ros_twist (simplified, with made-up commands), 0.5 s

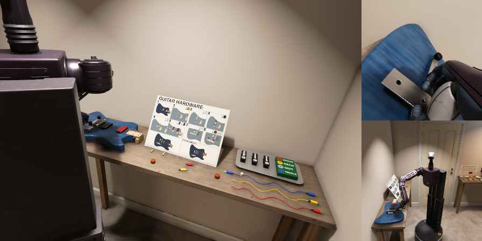R 537 -50 78, 0 1 -100, 77 -64 0, 17, tips 14 19 91, 15 58 92, 5 38 52, -8 36 47, -18 35 43. Base. Camera -610 -171 657, 83 -35 -44, -36 -93 7

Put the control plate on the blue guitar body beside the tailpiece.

twist: {linear: {x: 0.000, y: 0.000, z: -0.004}, angular: {x: 0.00, y: 0.00, z: 0.00}}
gripper: {position: 0.002}
thumb: {thumb_x: 0.000, thumb_y: 0.000, thumb_z: 0.000}
index: {index_x: 0.000, index_y: 0.000, index_z: 0.000}
middle: {middle_x: 0.000, middle_y: 0.000, middle_z: 0.000}
ring: {ring_x: 0.000, ring_y: 0.000, ring_z: 0.000}
little: {little_x: 0.000, little_y: 0.000, little_z: 0.000}
cmd_vel: {linear: {x: 0.000, y: 0.000}, angular: {z: 0.000}}
